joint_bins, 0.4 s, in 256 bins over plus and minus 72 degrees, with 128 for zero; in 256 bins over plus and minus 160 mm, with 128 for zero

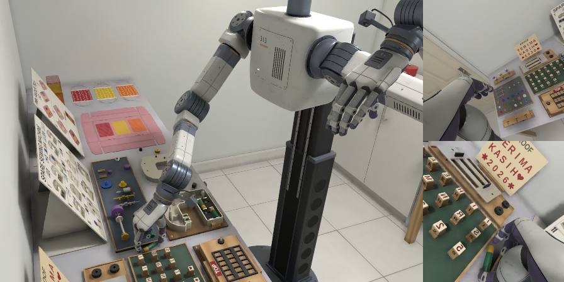R joints 43 -3 -70 56 7 -57 61, 596 87 23, 0 0 -100, 99 12 0, 35, tips 16 13 125, 15 82 126, 6 43 74, -10 40 66, -21 39 59. L joints -49 75 100 122 96 -102 17, 320 473 535, 0 0 -100, -100 0 0, 96, tips 15 12 123, 21 -106 124, 4 -106 125, -13 -107 122, -28 -104 102. Torso joints 835. Base. Camera 939 921 859, -48 -74 -48, -85 53 4

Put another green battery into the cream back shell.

128 130 127 130 131 131 122 95 127 128 128 128 128 128 128 128 128 128 128 128 128 128 128 128 128 128 128 128 128 128 255 128 128 128 128 128 128 128 128 128 128 128 128 128 128 128 128 128 128 128
